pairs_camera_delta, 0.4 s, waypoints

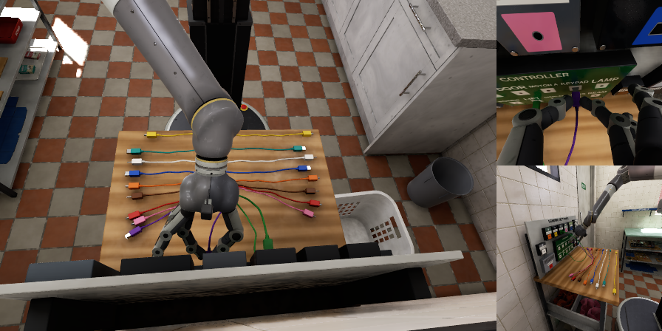R -86 175 588, -9 94 32, -100 -8 -5, 10, tips 0 -23 175, 30 94 176, 0 10 177, -30 95 176. Camera 1565, 11 -47 -88

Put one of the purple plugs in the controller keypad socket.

position x=-1 y=+9 z=-4 rotation rx=-0.2 ry=-0.1 rz=+0.1 grip=-10 thumb thumb_x=+0 thumb_y=+17 thumb_z=-6 index index_x=+0 index_y=+0 index_z=+0 middle middle_x=+0 middle_y=-27 middle_z=-14 ring ring_x=+0 ring_y=+0 ring_z=+0
